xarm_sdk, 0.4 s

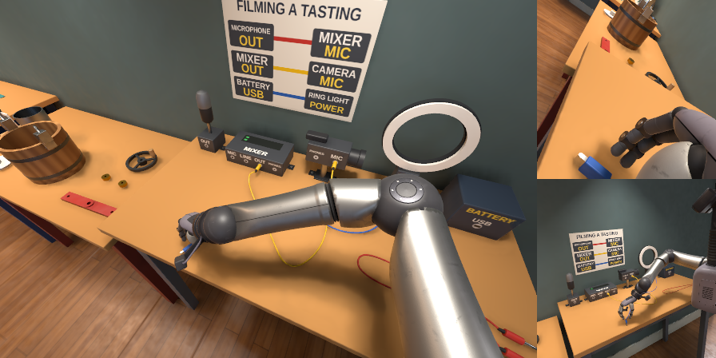R 386 238 37, -9 21 -97, 65 75 10, 22, tips 12 22 105, 20 56 105, 5 56 105, -9 34 56. Base. Head 7 46. Camera 131 10 549, 69 8 -72, 12 -99 0
arm.set_servo_cartesian([385.5, 237.6, 36.6, 174.0, -11.9, 140.3])
arm.set_gripper_position(227)
arm.move_thumb(12.4, 22.1, 104.5)
arm.move_index(19.7, 56.5, 105.1)
arm.move_middle(5.1, 56.1, 104.7)
arm.move_ring(-8.7, 34.0, 55.9)
base.move(0.0, 0.0, 0.0)
head.move(6.9, 45.7)

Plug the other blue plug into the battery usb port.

arm.set_servo_cartesian([381.4, 245.9, 13.6, 173.8, -12.0, 140.7])
arm.set_gripper_position(90)
arm.move_thumb(12.5, 29.8, 104.6)
arm.move_index(19.7, 50.3, 105.2)
arm.move_middle(5.1, 48.0, 105.6)
arm.move_ring(-8.7, 34.0, 56.0)
head.move(6.8, 45.8)
